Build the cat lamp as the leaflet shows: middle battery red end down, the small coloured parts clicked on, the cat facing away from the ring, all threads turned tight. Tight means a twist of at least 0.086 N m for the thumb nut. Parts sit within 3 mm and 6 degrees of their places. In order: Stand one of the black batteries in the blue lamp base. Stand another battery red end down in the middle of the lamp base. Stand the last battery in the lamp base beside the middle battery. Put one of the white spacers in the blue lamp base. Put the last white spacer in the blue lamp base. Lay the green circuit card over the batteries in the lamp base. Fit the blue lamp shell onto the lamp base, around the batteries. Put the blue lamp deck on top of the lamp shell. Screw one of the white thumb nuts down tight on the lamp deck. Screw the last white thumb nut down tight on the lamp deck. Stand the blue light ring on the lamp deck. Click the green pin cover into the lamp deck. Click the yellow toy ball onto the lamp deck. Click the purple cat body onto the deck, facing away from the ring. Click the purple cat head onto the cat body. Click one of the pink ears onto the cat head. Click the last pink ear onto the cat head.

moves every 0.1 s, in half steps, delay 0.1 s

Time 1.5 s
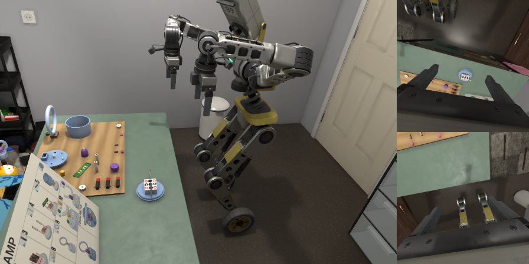C534 R478637552500600500475500597110e476591623 L511619468500600500525500403110e582572469

hold
B500500504
B500500513
B500500527
L502500499 B500500540
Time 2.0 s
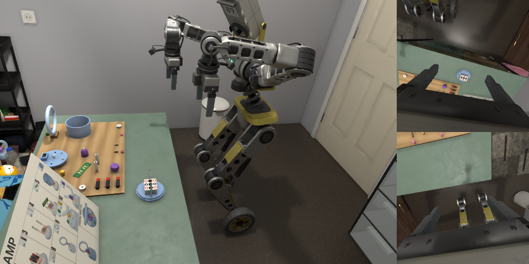C534 R479637549500600500472500596110e476591622 L514619467500600500528500404110e584572469

R501500497 L503500498 B500500551
B500500560
R502500499 B500500567
B500500571
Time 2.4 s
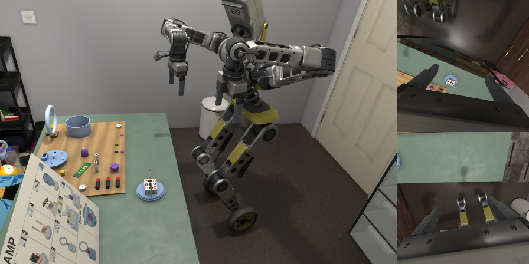C534 R486637534500600500457500590110e472591607 L535619458500600500544500410110e602572472

B500500573
B500500573
B500500570
B500500565
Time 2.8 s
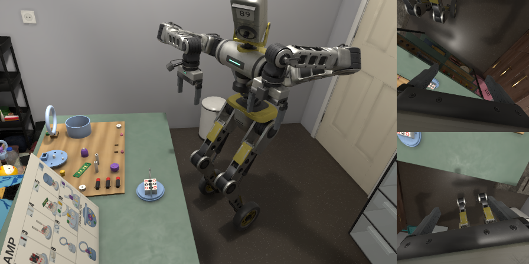C534 R501637516500600500438500578110e470591584 L565619453500600500562500422110e627572482

B500500557
B500500547
B500500535
R498500501 B500500523
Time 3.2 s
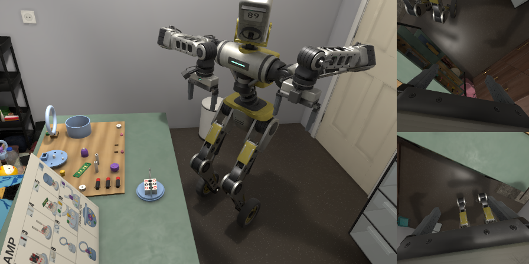C534 R513637506500600500426500567110e472591566 L587619454500600500574500433110e645572493

L497500499 B500500510
R498500501 B504500508
B512500519
B521501535
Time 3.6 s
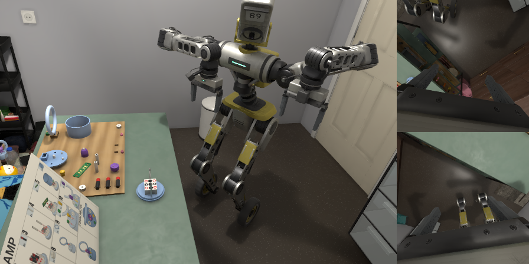C534 R516637503500600500423500564110e473591561 L592618454500600500577500436110e649572496

L501502497 B530501548
L502502499 B536502558
R501500497 B540502566
B542503570
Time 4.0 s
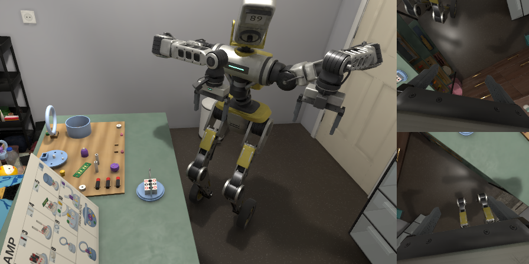C534 R521637484500600500414500551110e470591538 L604619447500600500586500449110e653572498

L503500501 B543503570
B541503567
B537502561
B531501552
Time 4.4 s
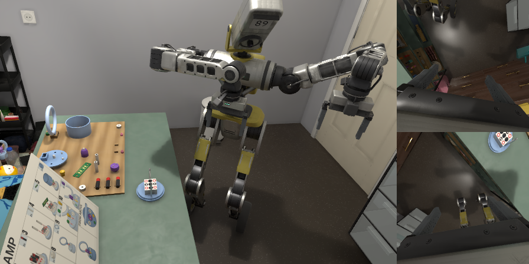C534 R534637460500600500405500532110e473591502 L623619442500600500595500469110e660572502

R499500503 B524501540
L498498501 B515501526
R498500501 L497500499 B506500511
hold
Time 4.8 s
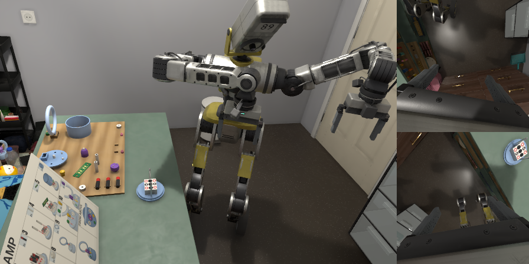C534 R543638449500600500402500521110e478591481 L632619441500600500598500479110e664572505

hold
hold
hold
hold
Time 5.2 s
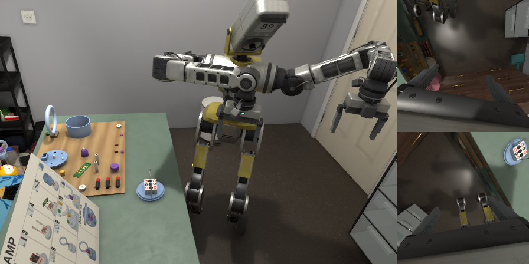C534 R542637449500600500402500522110e478591481 L632619441500600500598500479110e663572505

R493502500499506498500
R482504498496514498500
R459514496493528497500
R436522496490544495460
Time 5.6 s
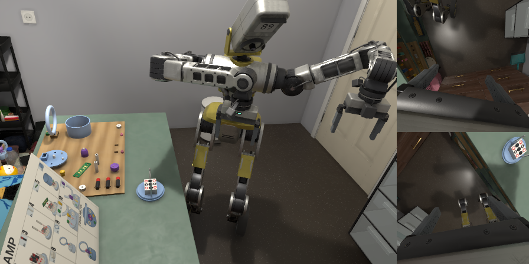C534 R539638449501600498404502529110e475592481 L632619441500600500598500479110e663572505

R411530496487562492460
R395534496486572490460
R389538498486574485460
R387538499485574484460
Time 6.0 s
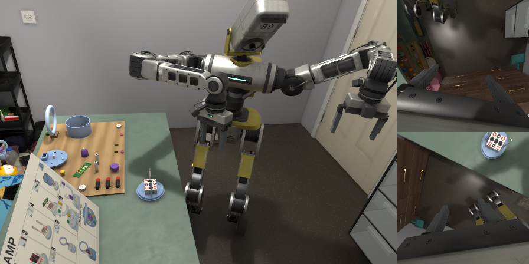C534 R519645448504599486429513569055e457595489 L632619441500600500598500479110e663572505

R386538500488574482488
R386538500489574479500e421530587
R387540502488574477500e431532592
R390540502489574476500e439534597
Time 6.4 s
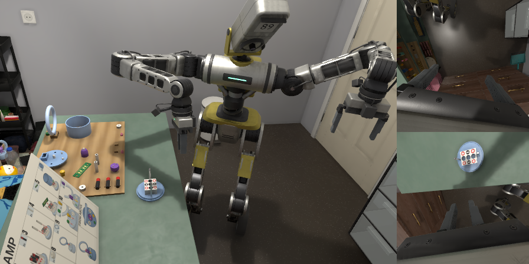C534 R494654448508596473481528594027e436602507 L632619441500600500598500479110e663572505

R390544502489574472500
R390546502489574469500
R391548504490574466500
R393550505490574463500
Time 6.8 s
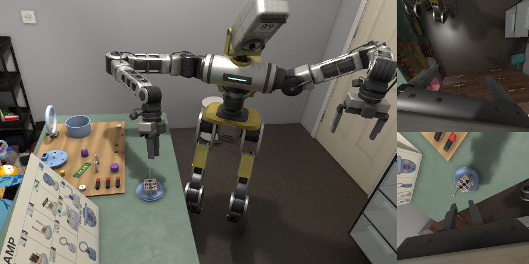C534 R469664448510591460541533585027e425610528 L632619441500600500598500479110e663572505

R399554506491572460500
R404556507490570459500
R414556508491566460500
R431556507493558464500
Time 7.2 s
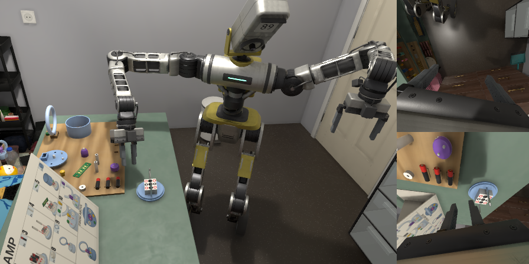C534 R447676450512584448587517547027e422615545 L632619441500600500598500479110e663572505

R454552506494542473500
R473546506495526482500
R488532503
R497518499499502498500
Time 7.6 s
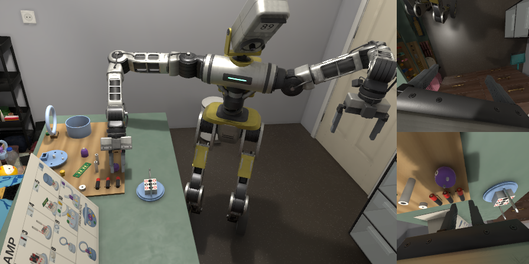C534 R438687451512580441598500520027e422617550 L632619441500600500598500479110e663572505

R502508499500500500500
hold
hold
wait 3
R500508500
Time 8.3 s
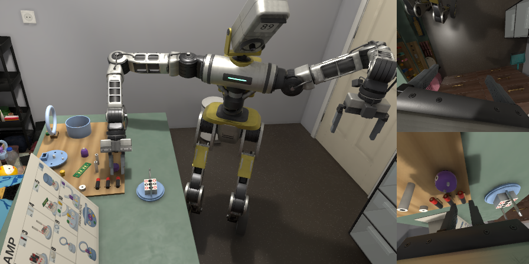C534 R438688451512580441598500520027e422618550 L632619441500600500598500479110e663572505

R500518500
R500524500
R500526500
R498520501
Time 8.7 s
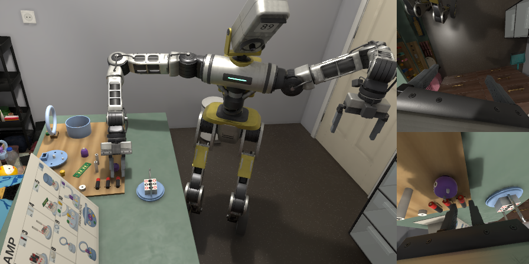C534 R438692451512580441598500520027e422619549 L632619441500600500598500479110e663572505

R500512500
R500506500
hold
hold
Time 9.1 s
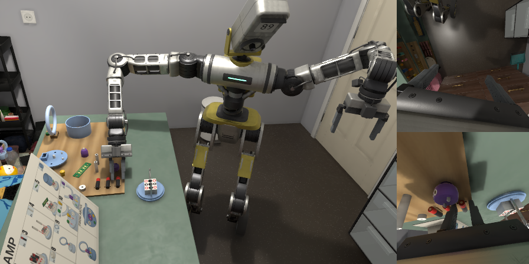C534 R438695451512580441598500520027e422620548 L632619441500600500598500479110e663572505

R500500500500500500473
hold
hold
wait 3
R500492500
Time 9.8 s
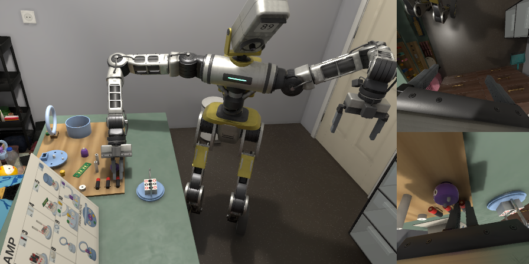C534 R438695451512580441598500520013e422620548 L632619441500600500598500479110e663572505

R502482499501502497500
R510474493505514482500e498486497
R518470488509530466500e500490493
R528468484514542452500e500496488
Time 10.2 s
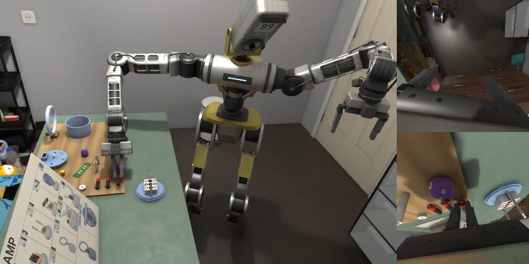C534 R440690450515580442599491512013e422618548 L632619441500600500598500479110e663572505

R536474486519548445500
R540472484520552442500
R541472486524552442500
R542472487527552442500
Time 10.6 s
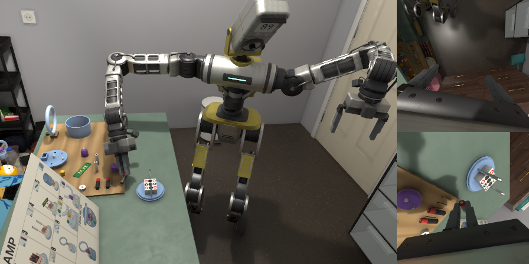C534 R447684447528579446583452473013e422618545 L632619441500600500598500479110e663572505

R542474487528552444500
R540476488528550444500
R540476488531548444500
R538478489535548444500
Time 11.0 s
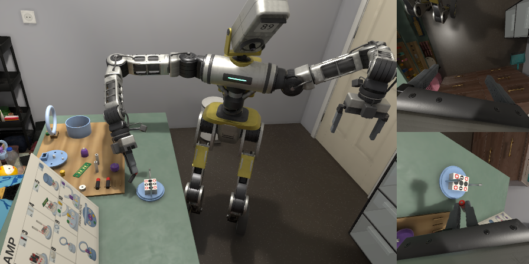C534 R457678444541576450539435435013e422618541 L632619441500600500598500479110e663572505

R538480489536548446500
R536484489539548446500
R533488488539546446500
R530494488542544447500e504498476
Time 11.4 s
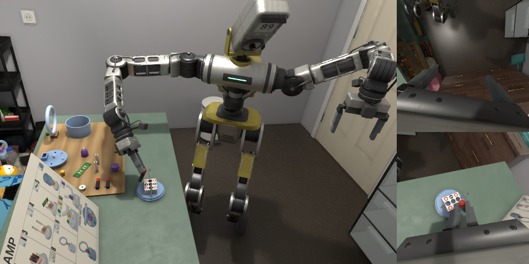C534 R465674442554570453486453413013e423618537 L632619441500600500598500479110e663572505

R527502487543542448500
R521512484539536453500
R514522489533526462500
R507520493517514479500
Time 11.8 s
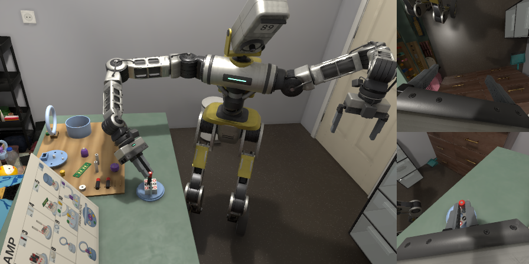C534 R470676439565562456449493414013e424619531 L632619441500600500598500479110e663573505

R502514496506506494500
hold
hold
hold
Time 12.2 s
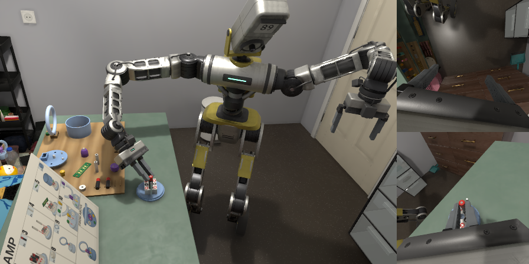C534 R471678438567560456445500416013e425621529 L632619441500600500598500479110e663573505

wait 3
R499506503
R499510503
R500514500
R500514500
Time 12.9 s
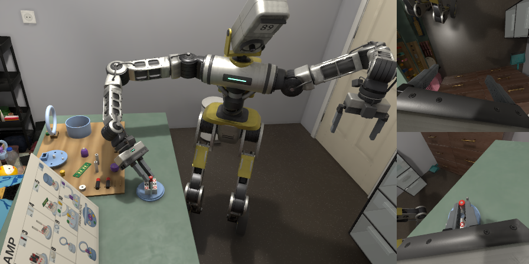C534 R471680438567560456445500416013e425621529 L632619441500600500598500479110e663573505

R500510500
hold
hold
hold
R500506500
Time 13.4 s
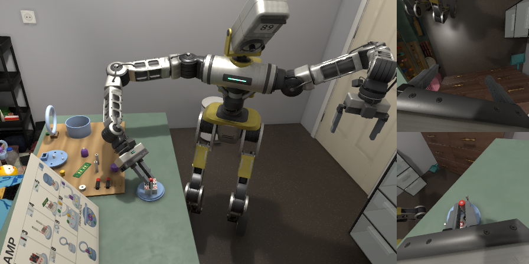C534 R471682438567560456445500416013e425622529 L632619441500600500598500479110e663573505

R500512500
R500518500
R500520500
R500516500
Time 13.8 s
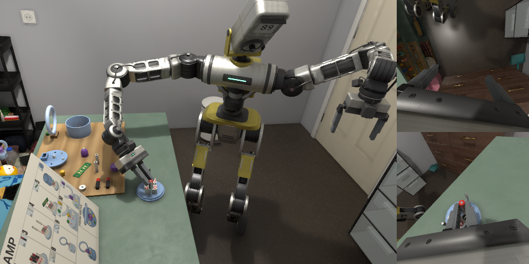C534 R471685438567560456445500416013e425623528 L632619441500600500598500479110e663573505

R500510500
hold
hold
R500502500500500500510
R498502501500500500507
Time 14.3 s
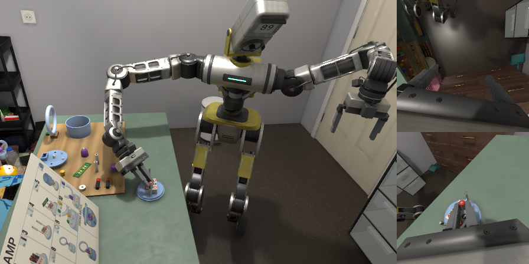C534 R471686438567560456445500416013e426624528 L632619441500600500598500479110e663573505

R500502500
R500500500
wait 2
R500490500
R500480500501498502500
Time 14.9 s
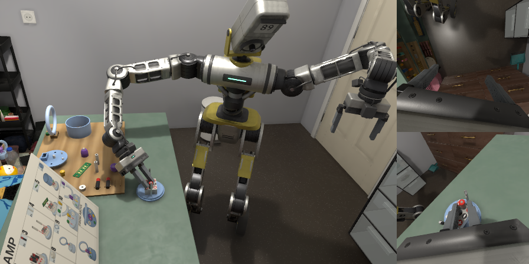C534 R471686438567560456445500416020e425625528 L632619441500600500598500479110e663573505

R498464501496490512500
R497456502489478524500
R492468503485462539500
R486488504482450550507
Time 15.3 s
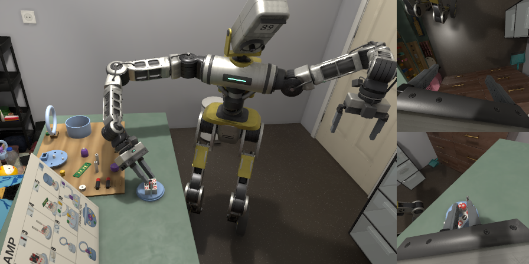C534 R470679438565565459453492412020e425620528 L632619441500600500598500479110e663573505

R480502506483442551500
R476510506487438549500
R470514505489434545500
R466516506491432541500
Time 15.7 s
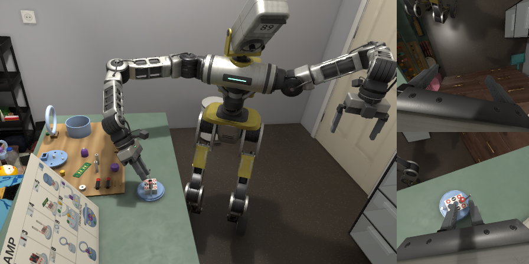C534 R466679440551582475501471404027e427616523 L632619441500600500598500479110e663573505

R461518506496430538500
R456520505500428536500e522492457
R451520505501424531500e523488454
R447520506506424527500e527492457
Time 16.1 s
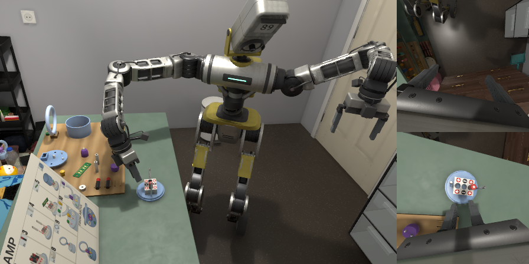C534 R457683441533594494558475422027e431615514 L632619441500600500598500479110e663572505

R442516506508424523500e528502458 Le500504500
R439512506512422518500
R435508506515420516500
R434506505518422512500
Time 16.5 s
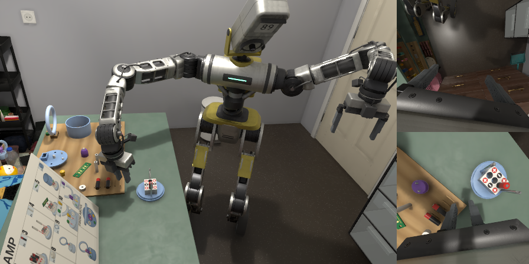C534 R444686442513598514594492468027e437614504 L632619441500600500598500479110e663572505

R441504505520434509500
R453506504518448505500
R472508501509470503500
R491512501
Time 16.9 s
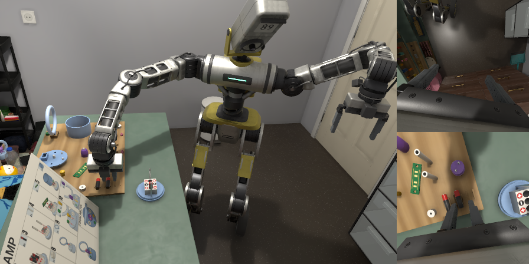C534 R432687443495595530599500517027e444617496 L632619441500600500598500479110e663572505

R498510501500498500500
hold
R501500497
hold
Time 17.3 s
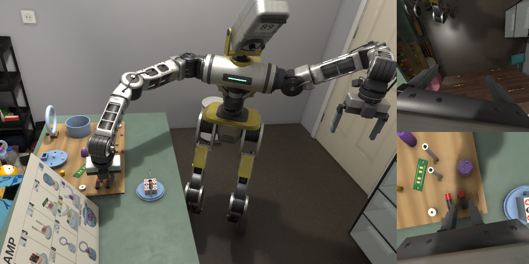C534 R430689443494595531598500521027e445618495 L632619441500600500598500479110e663572505

hold
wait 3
R500508500
R500516500500502500500
R500524500
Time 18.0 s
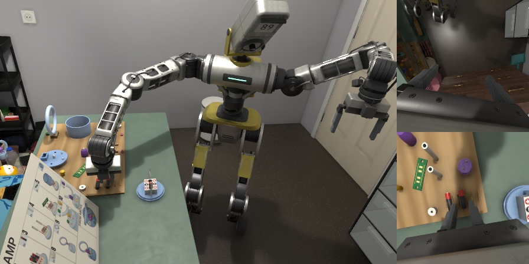C534 R430690443494595530598500521027e445618495 L632619441500600500598500479110e663572505

R500526500
R500520500
R499512498
hold
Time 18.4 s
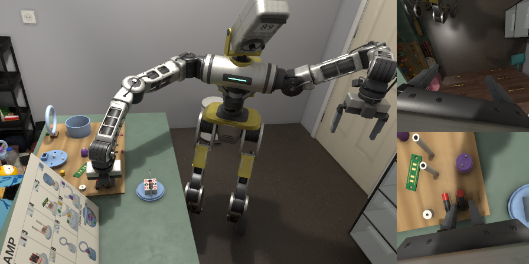C534 R430695443494595531598500520027e447621494 L632619441500600500598500479110e663572505

R500502500
R500500500498500501473
hold
R500500500500500500500
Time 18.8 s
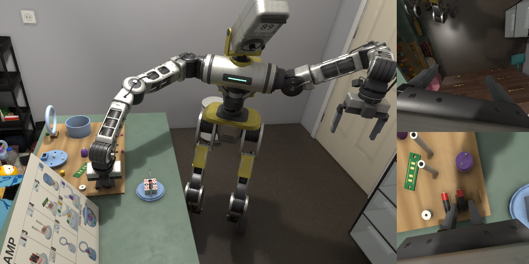C534 R430695443494595530598500520014e447622494 L632619441500600500598500479110e663572505

hold
hold
hold
R500492500
R500482500497500499500
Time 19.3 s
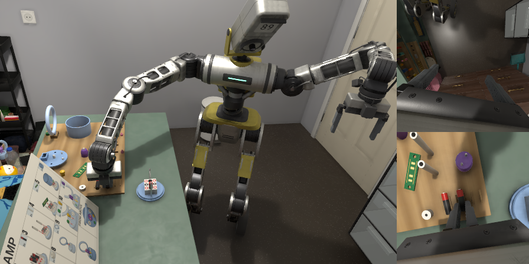C534 R431695443494595530598500521013e447622494 L632619441500600500598500479110e663572505

R501470497484500498500
R506464494471500495500
R517468494457500489500
R531474492449500488500
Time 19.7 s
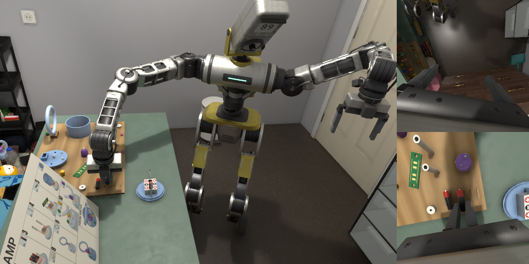C534 R432689442496599515598501521013e439616501 L632619441500600500598500479110e663572505

R541476493445500488500
R548478493445500488500
R553478497445500488500
R557478499444500487500
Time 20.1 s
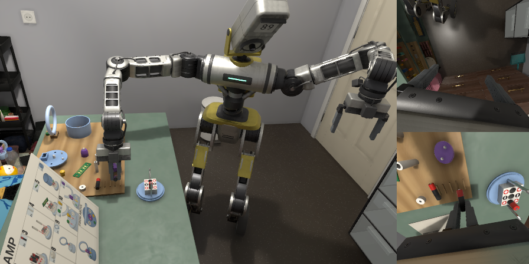C534 R441684441504596473598501520013e427614522 L632619441500600500598500479110e663572505

R559478500444500487500
R559478500445500488500
R557480499450498489500
R550484501456498491500
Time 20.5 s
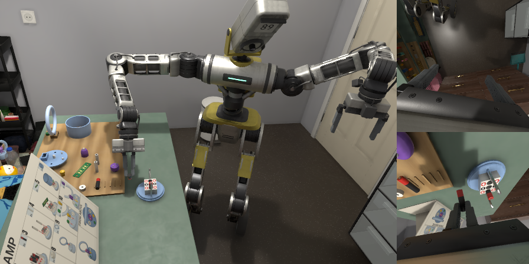C534 R453679441512576436598501520013e422616539 L632619441500600500598500479110e663572505

R542488502464498492500
R528492503477500494500
R514496500486500497500
R511498498489500498500
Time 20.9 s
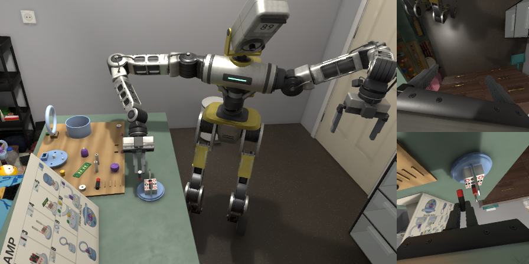C534 R461676441516559421598500520013e422619545 L632619441500600500598500479110e663572505

R509498499489500498500
R508498502490500499500
R514498500492498498500e502522511
R516498499491498497500e504534514
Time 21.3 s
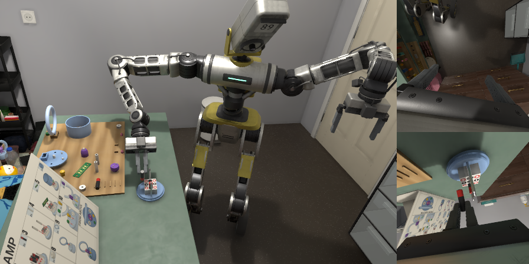C534 R463676441517552416598500521013e422621546 L632619441500600500598500479110e663572505

R511498502491500497500e506538520
R514496500490500499500e510550520
R516498499490498499500e513554520
R507498500489500498500e519560526
